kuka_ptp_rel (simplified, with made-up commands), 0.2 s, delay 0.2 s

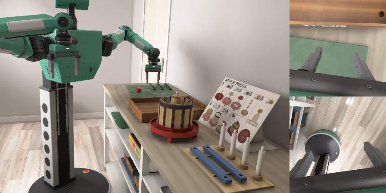R joints 119 67 -100 120 -72 98 -127, 463 -327 321, 0 0 -100, 0 -100 0, 110. L joints 66 120 -82 133 -81 58 -32, 295 501 150, 20 -19 -96, -68 -74 1, 66. Torso joints 689. Base. Camera 1413 -971 530, -61 75 -26, 77 64 5

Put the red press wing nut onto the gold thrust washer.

R: PTP_REL {A1 -0.08, A2 -0.01, A3 -0.05, A4 0.02, A5 -0.08, A6 -0.09, A7 0.01}
L: PTP_REL {A1 -0.61, A2 5.79, A3 -5.14, A4 -1.32, A5 -1.06, A6 -1.36, A7 -5.55}
SET_torso({t1 0.8})
